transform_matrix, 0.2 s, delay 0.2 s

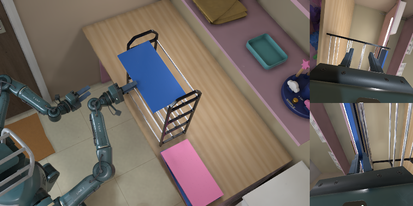R 696 -73 428, 95 -25 16, 16 -4 -99, 10. L 565 134 259, 100 2 -6, 6 0 100, 45. Base. Camera 102 -654 1728, 40 30 -87, 71 -70 8
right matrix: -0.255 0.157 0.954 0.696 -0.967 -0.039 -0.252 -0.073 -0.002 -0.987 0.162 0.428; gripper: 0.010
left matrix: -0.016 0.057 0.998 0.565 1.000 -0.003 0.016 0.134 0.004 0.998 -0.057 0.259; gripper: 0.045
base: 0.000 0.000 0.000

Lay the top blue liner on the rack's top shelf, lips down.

right matrix: -0.256 0.124 0.959 0.740 -0.967 -0.029 -0.254 -0.084 -0.004 -0.992 0.127 0.428; gripper: 0.000
